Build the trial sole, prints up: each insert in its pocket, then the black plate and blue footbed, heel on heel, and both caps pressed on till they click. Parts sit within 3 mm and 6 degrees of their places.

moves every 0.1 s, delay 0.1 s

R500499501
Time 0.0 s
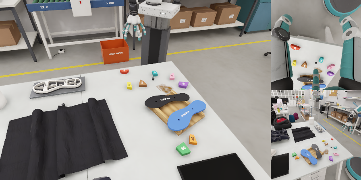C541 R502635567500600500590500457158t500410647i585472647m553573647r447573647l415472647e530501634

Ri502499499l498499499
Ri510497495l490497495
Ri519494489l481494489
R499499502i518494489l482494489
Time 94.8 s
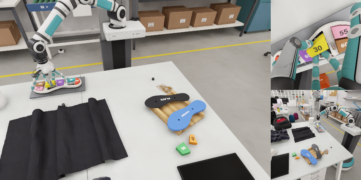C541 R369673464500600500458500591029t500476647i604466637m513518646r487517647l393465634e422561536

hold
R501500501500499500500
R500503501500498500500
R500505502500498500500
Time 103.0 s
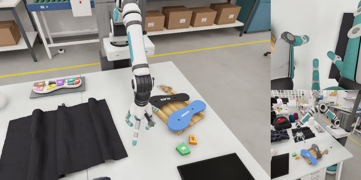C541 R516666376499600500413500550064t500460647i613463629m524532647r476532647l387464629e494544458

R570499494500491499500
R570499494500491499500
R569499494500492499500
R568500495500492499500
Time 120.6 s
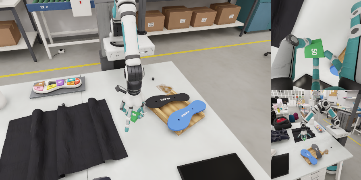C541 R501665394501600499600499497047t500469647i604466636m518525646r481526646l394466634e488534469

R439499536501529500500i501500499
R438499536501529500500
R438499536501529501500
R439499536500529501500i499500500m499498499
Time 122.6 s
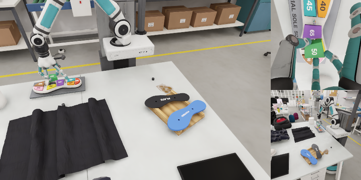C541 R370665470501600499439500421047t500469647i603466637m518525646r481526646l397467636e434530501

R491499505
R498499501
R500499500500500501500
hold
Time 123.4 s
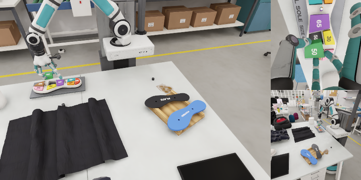C541 R364665473500600500432500427047t500469647i603466637m518525646r481526646l397467636e431532502

R502521499
R502520499
R501515499
R501510500
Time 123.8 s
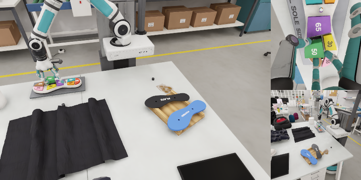C541 R364674473500600500432500426047t500469647i603466637m518525646r481526646l397467636e427536500

R501506501
R501504501t500504498m499499500r503498499
R501502500
hold
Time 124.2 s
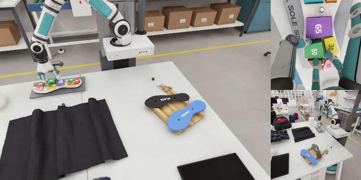C541 R364677473500600500432500426047t500469647i603466637m518525646r481526646l397467636e425538499

hold
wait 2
R501499500
R502500499
R503500499
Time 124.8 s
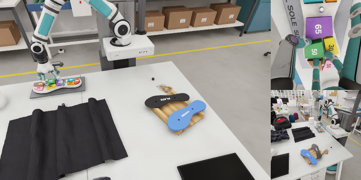C541 R364678472500600500432500427047t500469646i603466637m519526647r482527646l397467636e425538499

hold
hold
hold
R500500501
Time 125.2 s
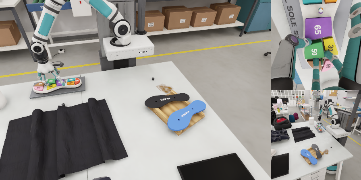C541 R365678472500600500432500427047t500469646i603466637m518526647r482527646l397467636e425538499

hold
R500500501
hold
hold
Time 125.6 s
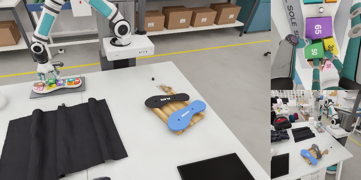C541 R364678472500600500432500426047t500469646i603466637m518525647r482527646l397467636e425538499

Rt500502499r501497499
R501500500500501500500t500501500m499500500r500499500
Rt500499500m500501500r500501500
Rm501501500r500501500
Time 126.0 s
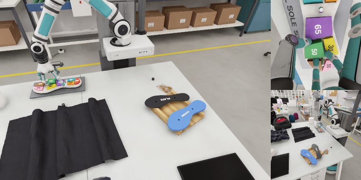C541 R364678472500600500432500427047t500469646i603466637m518525647r481527647l397467636e425538499

R501499501t500499500r500501500
R501498501t500499500m501502500r499501500
Rt500497500m502503500r498503500
Rt500497500i501500499m502503500r498502500l499500499
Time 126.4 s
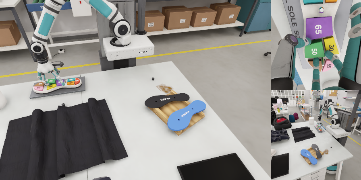C541 R364678473500600500432500427050t500467646i603466637m519527647r481528647l397467636e425538499

Rt500497500i505499496l495498496
Ri507498495r499500500l494498496
R500498500t500498500i507498495m501501500r499500500l493497495
R500493500t500495500i505498496m503504500r497503500
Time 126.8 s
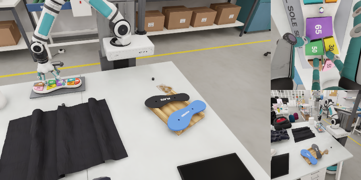C541 R364677473500600500432500427056t500464646i608465633m521529647r479530647l391465633e425538499

R502486500t500492500i503499498m505507500r495506500l497499497
R506478498t500490500m506509500r494508500
R512473495500498500500t500489500m507509500r493509500
R526479489501495500500t500489500m507510500r493510500l497499497
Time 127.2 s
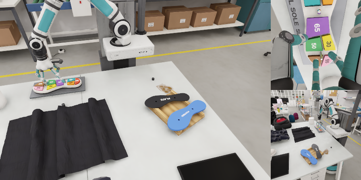C541 R366670472500600500432500427073t500455647i612463629m526536647r474536647l390464632e429535500

R539489483501492500500t500488500m507510500r493510500
R552496478500489500500t500488500m507510500r493510500
R562498476500487499500t500490500m506509500r494509500
R566499475500487499500
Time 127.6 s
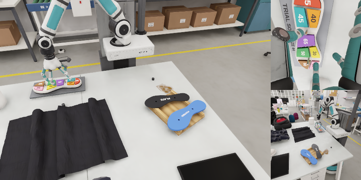C541 R384666464500600501443500418101t500441647i612463630m534547647r466547647l389464631e440528499

R567499476499487500500
R568499478499487500500
R568499480500487499500
R568500481500486499500
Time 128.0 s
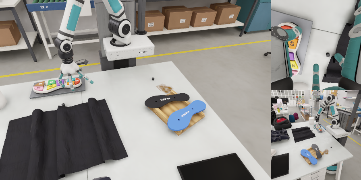C541 R414666454499600501460500408110t500437647i612463630m537552647r463551647l389464631e455522498

R568500481499486499500
R569500483499487499500
R569500484500487499500
R570499486500487499500
